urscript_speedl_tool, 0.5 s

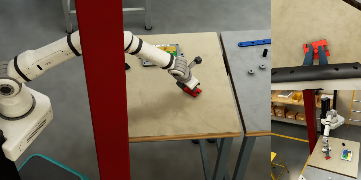R 227 1487 1342, 36 89 29, 64 0 -77, 12. Base. Camera 1517, -1 75 67, 100 2 0

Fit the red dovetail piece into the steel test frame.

speedl(in_tool([0.045, -0.084, -0.079, -0.10, 0.00, 0.20]), a=5)
rq_move(254)
set_base([0.000, 0.000, 0.000])
